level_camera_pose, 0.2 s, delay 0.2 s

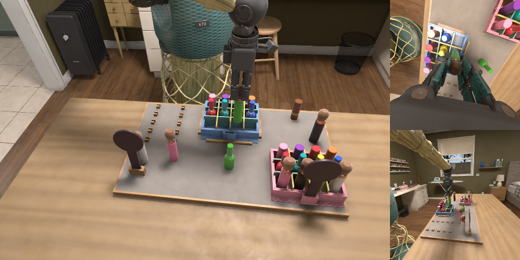R 102 486 610, 0 100 0, -14 0 -99, 26. Camera 679, -3 72 69, 100 5 0
R525622402500600500486500401026

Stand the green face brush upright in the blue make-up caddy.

R525624402500600500486500401022
